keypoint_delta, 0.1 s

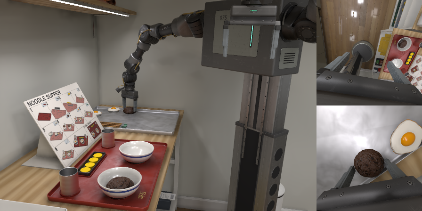R -177 486 1689, 0 100 0, -77 0 63, 86. L 244 50 732, 0 100 0, -97 0 23, 110. Base. Camera 1324, 1 26 96, 100 -2 0

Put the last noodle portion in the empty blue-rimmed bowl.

R500482499497501503504501498 L500500500 B500500500
